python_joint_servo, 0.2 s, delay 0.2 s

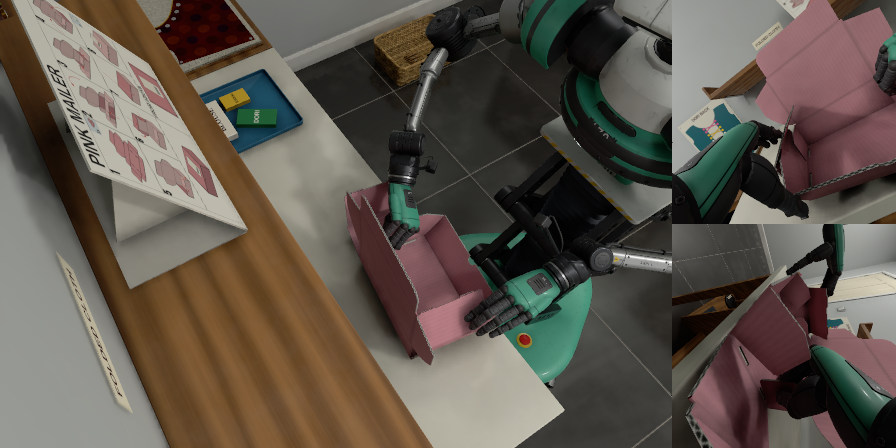R joints 17 51 -36 114 62 -31 -67, 482 -121 841, 66 7 -75, 4 99 13, 0, tips 11 38 124, 22 50 125, 4 49 125, -13 50 121, -28 51 109. L joints -22 22 -23 136 -36 -43 50, 409 123 879, 56 -7 -82, -83 -2 -56, 96, tips 15 9 124, 21 -106 124, 4 -103 126, -12 -103 121, -28 -102 103. Torso joints 275. Base. Camera 876 307 1884, -27 -43 -86, -86 52 1
right.servo_j([0.292, 0.899, -0.630, 1.993, 1.082, -0.547, -1.168])
right.gripper.move(0.000)
right.move_thumb(0.011, 0.038, 0.124)
right.move_index(0.022, 0.050, 0.125)
right.move_middle(0.004, 0.049, 0.125)
right.move_ring(-0.013, 0.050, 0.121)
right.move_little(-0.028, 0.051, 0.109)
left.servo_j([-0.379, 0.388, -0.403, 2.379, -0.635, -0.750, 0.870])
left.gripper.move(0.096)
left.move_thumb(0.015, 0.009, 0.124)
left.move_index(0.021, -0.106, 0.124)
left.move_middle(0.004, -0.103, 0.126)
left.move_ring(-0.012, -0.103, 0.121)
left.move_little(-0.028, -0.102, 0.103)
torso.move(0.275)
base.move(0.000, 0.000, 0.000)

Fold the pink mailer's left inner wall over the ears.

right.servo_j([0.293, 0.896, -0.635, 1.980, 1.093, -0.545, -1.176])
right.move_thumb(0.019, 0.073, 0.106)
right.move_index(0.020, 0.039, 0.121)
right.move_middle(0.005, 0.036, 0.117)
right.move_ring(-0.012, 0.046, 0.119)
right.move_little(-0.027, 0.050, 0.109)
left.servo_j([-0.312, 0.360, -0.443, 2.385, -0.580, -0.891, 0.788])
left.gripper.move(0.080)
left.move_thumb(0.015, 0.000, 0.124)
left.move_index(0.022, -0.106, 0.124)
left.move_middle(0.004, -0.089, 0.125)
left.move_ring(-0.012, -0.085, 0.121)
left.move_little(-0.028, -0.095, 0.107)
